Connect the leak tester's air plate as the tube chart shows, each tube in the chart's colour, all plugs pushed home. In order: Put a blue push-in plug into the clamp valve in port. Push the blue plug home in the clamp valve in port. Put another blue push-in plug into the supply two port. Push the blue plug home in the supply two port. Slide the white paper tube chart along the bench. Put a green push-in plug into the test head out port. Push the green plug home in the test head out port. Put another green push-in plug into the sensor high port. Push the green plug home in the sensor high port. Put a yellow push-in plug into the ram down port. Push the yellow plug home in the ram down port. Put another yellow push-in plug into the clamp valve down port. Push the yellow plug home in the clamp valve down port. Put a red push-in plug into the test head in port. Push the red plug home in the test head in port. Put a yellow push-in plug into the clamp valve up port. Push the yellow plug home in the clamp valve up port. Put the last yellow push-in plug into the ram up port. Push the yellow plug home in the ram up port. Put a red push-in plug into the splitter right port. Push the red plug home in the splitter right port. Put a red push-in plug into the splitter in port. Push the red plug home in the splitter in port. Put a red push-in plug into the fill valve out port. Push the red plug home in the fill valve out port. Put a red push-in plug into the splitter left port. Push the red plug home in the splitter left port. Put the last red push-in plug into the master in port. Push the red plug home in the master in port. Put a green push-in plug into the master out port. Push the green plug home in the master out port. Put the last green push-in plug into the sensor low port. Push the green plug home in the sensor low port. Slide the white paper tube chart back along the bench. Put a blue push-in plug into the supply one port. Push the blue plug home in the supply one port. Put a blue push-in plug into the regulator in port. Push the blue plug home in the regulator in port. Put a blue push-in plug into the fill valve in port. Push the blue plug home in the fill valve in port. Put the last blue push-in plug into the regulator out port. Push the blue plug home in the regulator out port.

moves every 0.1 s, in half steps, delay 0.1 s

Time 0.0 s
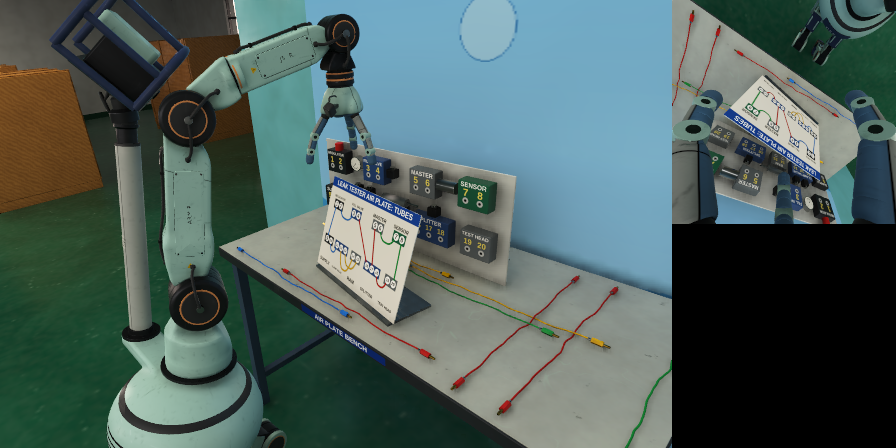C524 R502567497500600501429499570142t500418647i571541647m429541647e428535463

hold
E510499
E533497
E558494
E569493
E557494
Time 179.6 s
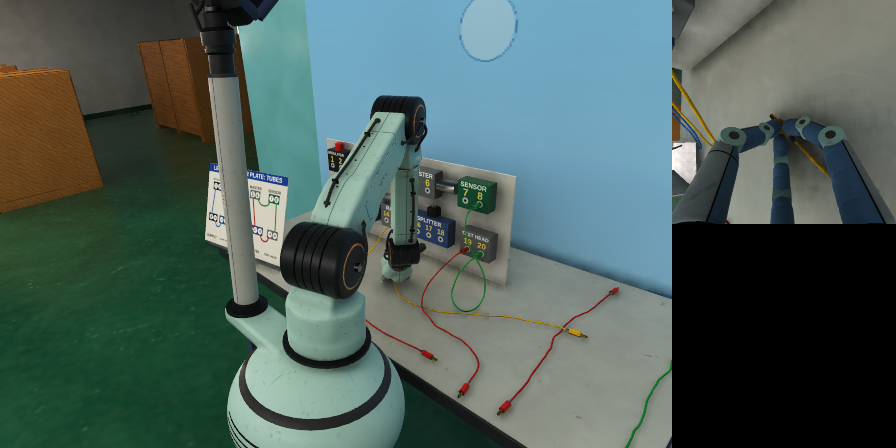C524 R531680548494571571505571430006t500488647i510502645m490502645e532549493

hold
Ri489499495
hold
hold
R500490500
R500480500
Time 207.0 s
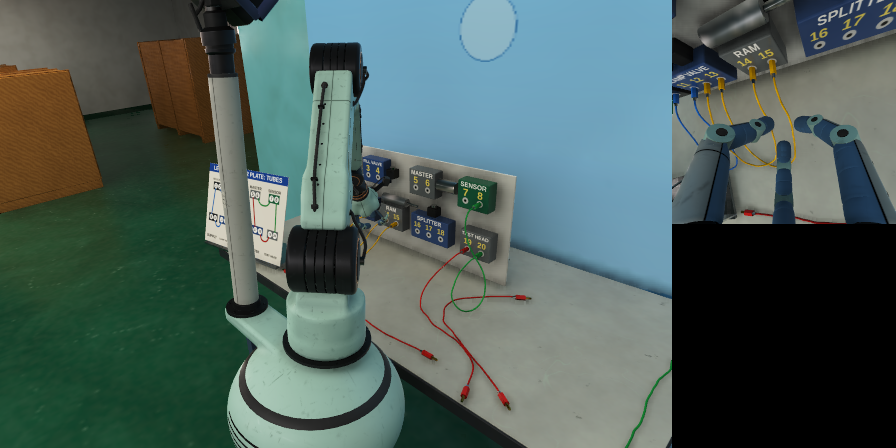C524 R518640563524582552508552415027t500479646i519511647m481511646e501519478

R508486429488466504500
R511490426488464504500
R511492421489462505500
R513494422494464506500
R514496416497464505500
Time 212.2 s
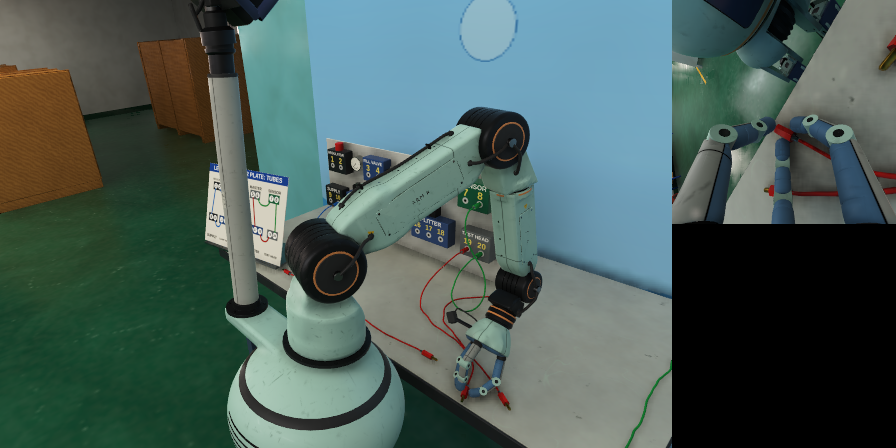C524 R559680431447571454554570546016t500483647i514506647m486506646e570551453

Ri489498495m511497495
Ri492503498m508500497
Ri493503498
Rm507500498
hold
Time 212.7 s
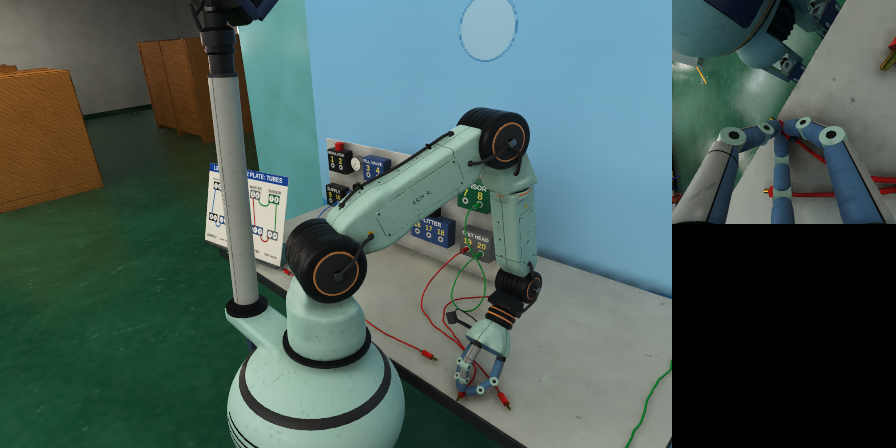C524 R559680431447571454554570546006t500488647i510502645m489503645e570552453

hold
hold
R500490500
R500480500
R500468500
R500462500
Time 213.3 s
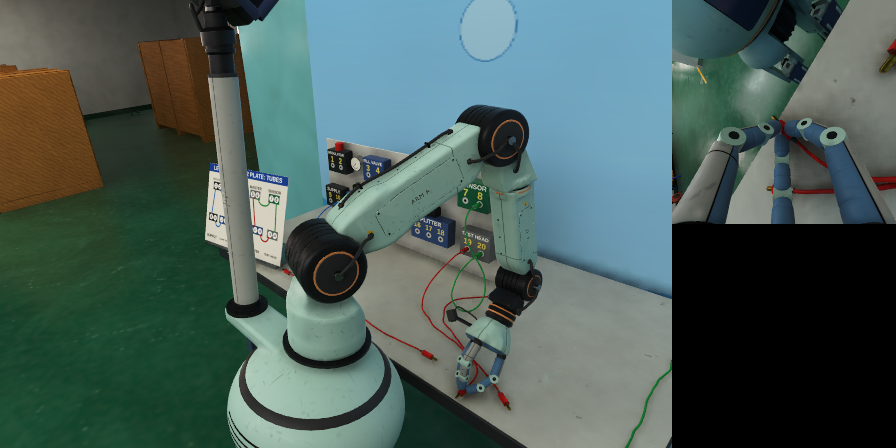C524 R559678431447571454554570546007t500488647i509504645m489503646e569550452

R500474500
hold
hold
hold
R499480502501506496500
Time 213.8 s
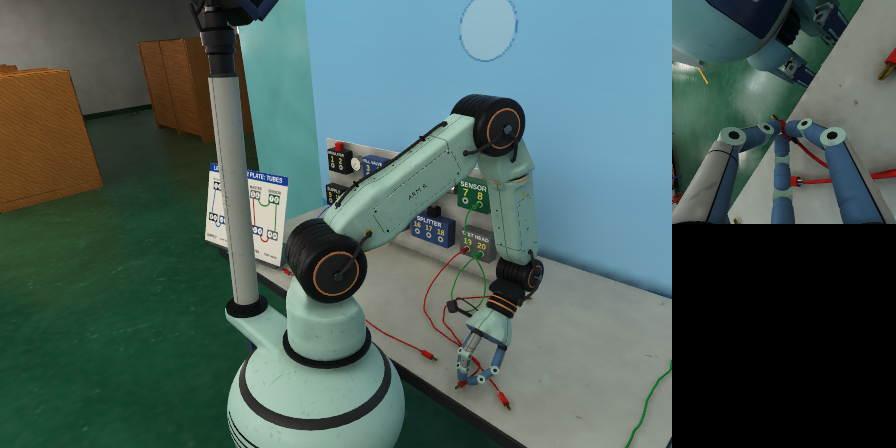C524 R559673431447571454554570546007t500488647i509505645m489503646e567545452

R494460506501512491500
R482444517503516485500
R469436530504520483500
R451442549502524482500
R438456565501528484500
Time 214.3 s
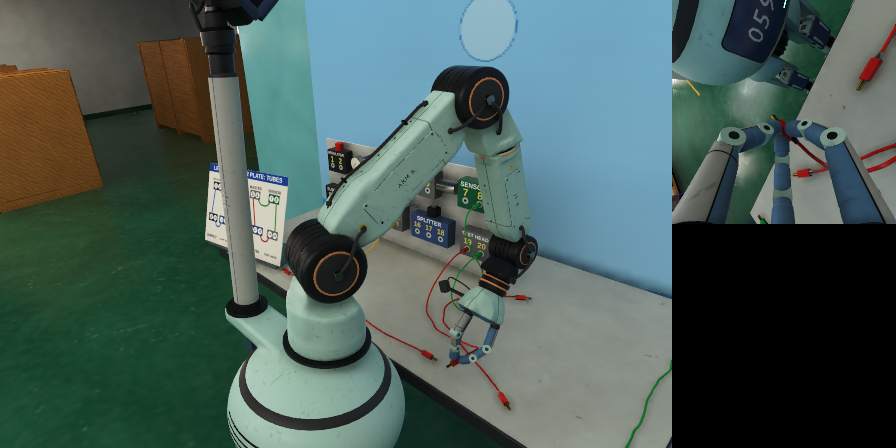C524 R554660436450578463568562539007t500488647i509505645m489503646e558532449

R437472571499532487500
R440482573499536487500
R446490567500536488500
R451494564500536488500
R455496561500538488500
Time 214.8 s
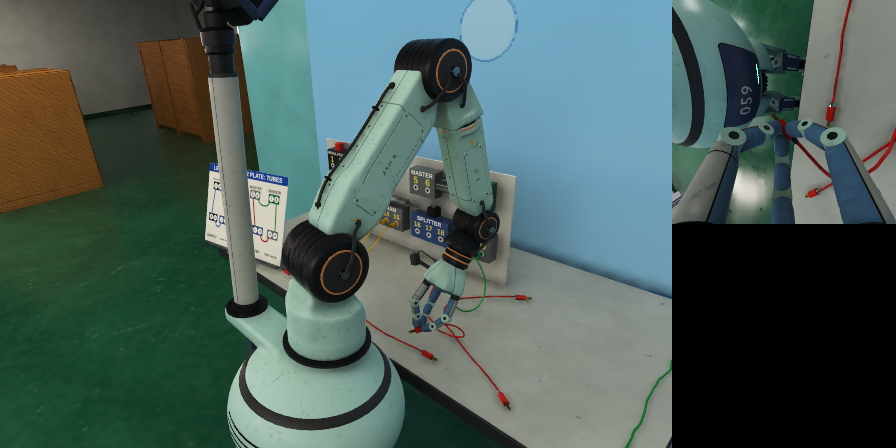C524 R538654455452584477584552516007t500488647i509505645m489503646e543520453

R459496559500538488500
R464494555502536489500
R465494553503536488500
R467494555503536488500
R470492557503536488500
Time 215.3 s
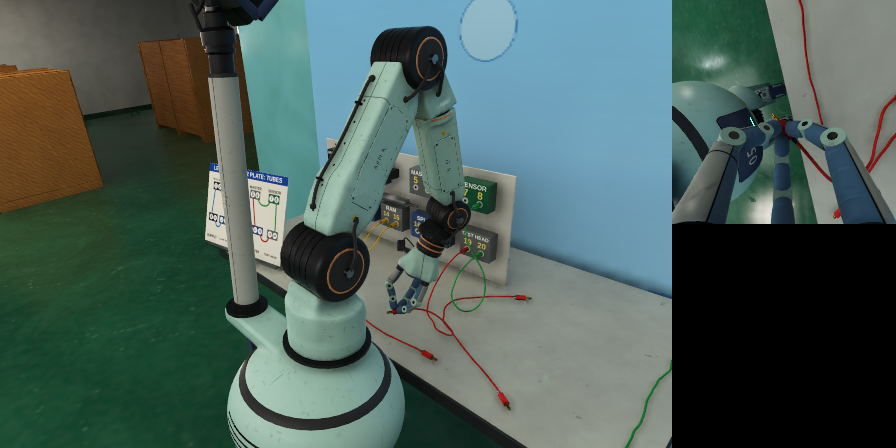C524 R528653471457590493590542487007t500488647i509505645m489503646e533515455

R473492556503536488500
R474492555504536486500
R475492556507534486500
R477490557507534486500
R482490557507534486500
